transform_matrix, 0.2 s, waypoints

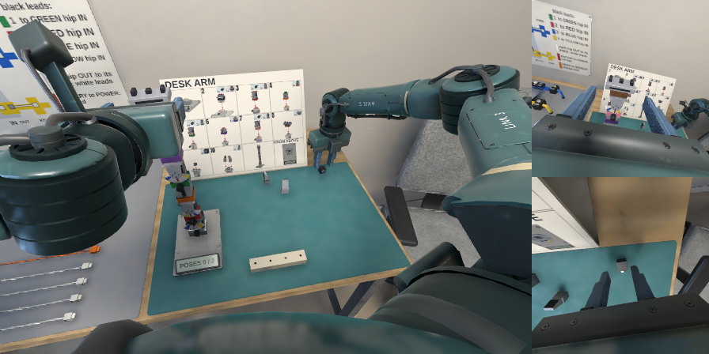R 508 -484 44, 1 0 -100, -21 -98 0, 36. L 445 -48 386, 91 -32 -25, -33 -94 0, 80. Base. Head -30 45. Camera 100 -41 558, 61 -35 -71, -50 -87 0
right matrix: 0.979 -0.206 0.009 0.508 -0.206 -0.979 -0.003 -0.484 0.009 0.001 -1.000 0.044; gripper: 0.036
left matrix: 0.235 -0.331 0.914 0.445 -0.086 -0.944 -0.320 -0.048 0.968 -0.003 -0.250 0.386; gripper: 0.080
base: 0.000 0.000 0.000
head: -0.523 0.786

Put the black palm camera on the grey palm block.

right matrix: 0.970 -0.244 0.015 0.512 -0.244 -0.970 -0.013 -0.488 0.018 0.008 -1.000 0.032
left matrix: 0.243 -0.330 0.912 0.462 -0.092 -0.944 -0.317 -0.053 0.966 -0.007 -0.260 0.381
head: -0.520 0.786
